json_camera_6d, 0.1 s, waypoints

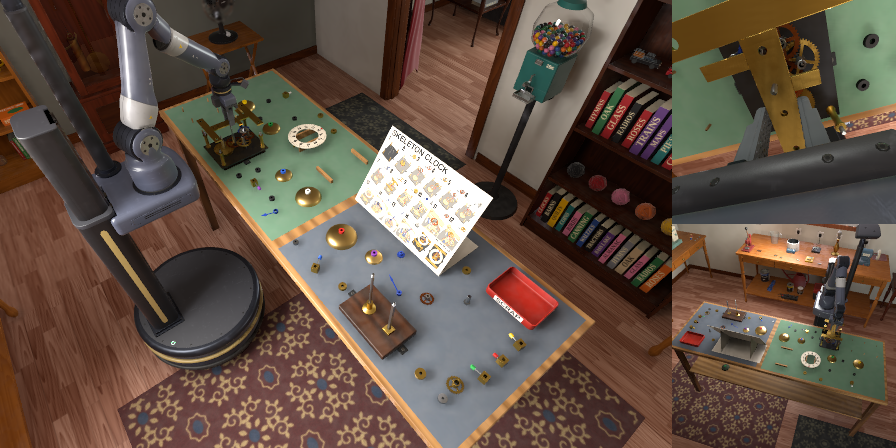R -411 -402 1572, 0 65 76, 60 61 -52, 32. Base. Camera 1099, -1 -64 -77
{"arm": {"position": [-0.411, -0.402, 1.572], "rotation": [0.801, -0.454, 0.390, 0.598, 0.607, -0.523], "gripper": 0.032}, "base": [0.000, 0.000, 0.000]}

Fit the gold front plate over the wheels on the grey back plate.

{"arm": {"position": [-0.411, -0.401, 1.573], "rotation": [0.802, -0.456, 0.385, 0.597, 0.611, -0.520], "gripper": 0.020}, "base": [0.000, 0.001, 0.000]}
